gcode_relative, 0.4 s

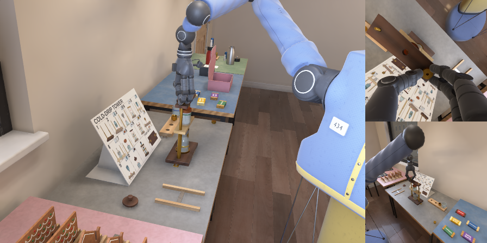R 441 -582 306, -1 0 -100, 4 100 0, 13, tips 0 -18 176, 15 17 177, -15 18 178. Base. Camera 1035 493 744, -45 -80 -40, -88 47 6

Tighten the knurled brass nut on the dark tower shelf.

G91 G1 X-2.2 Y0.8 Z-0.2 A-0.1 B0.0 C-40.4 S0.0
